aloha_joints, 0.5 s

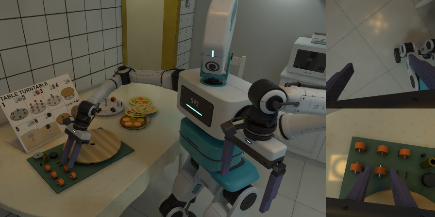R joints 82 55 -95 93 -108 52 27, 601 -283 52, 46 14 -88, 29 -96 0, 43. L joints 24 127 2 118 134 -97 23, 270 385 342, 0 0 -100, 0 -100 0, 128. Torso joints 307. Base. Camera 711 696 820, -46 -76 -47, -87 50 5
[0.421, 2.210, 0.034, 2.059, 2.333, -1.697, 0.410, 1.00, 1.423, 0.967, -1.656, 1.619, -1.882, 0.910, 0.465, 0.33, 0.307, 0.000, 0.000, 0.000]

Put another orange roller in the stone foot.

[0.420, 2.211, 0.035, 2.058, 2.334, -1.697, 0.410, 1.00, 1.385, 0.921, -1.661, 1.549, -1.894, 0.868, 0.453, 0.33, 0.307, 0.000, 0.000, 0.000]
